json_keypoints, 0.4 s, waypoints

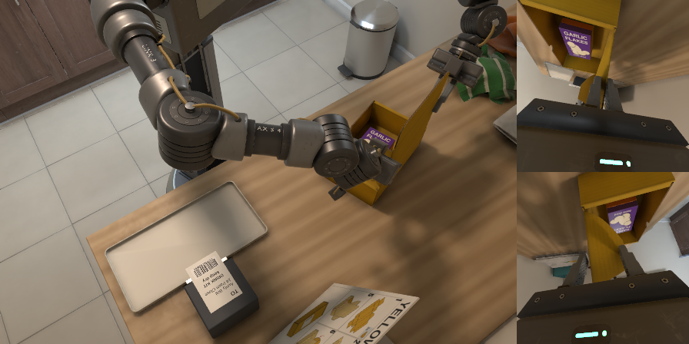R 636 -101 1033, 2 70 -71, -100 2 0, 57. L 659 104 1036, -2 -71 -71, 100 -2 0, 9. Base. Camera 789 -677 1825, -37 41 -83, 79 61 -5
{"right": {"points": [634.3, -185.8, 1118.8, 674.6, -102.2, 1033.5, 597.7, -100.7, 1033.3]}, "left": {"points": [661.3, 188.6, 1120.6, 673.6, 103.3, 1035.8, 644.6, 104.0, 1035.9]}, "base": [0.0, 0.0, 0.000]}

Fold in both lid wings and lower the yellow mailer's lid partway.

{"right": {"points": [630.4, -185.5, 1117.8, 672.4, -102.6, 1032.7, 595.6, -100.7, 1031.3]}, "left": {"points": [654.6, 188.4, 1118.6, 667.8, 102.9, 1034.5, 643.2, 103.6, 1033.6]}}
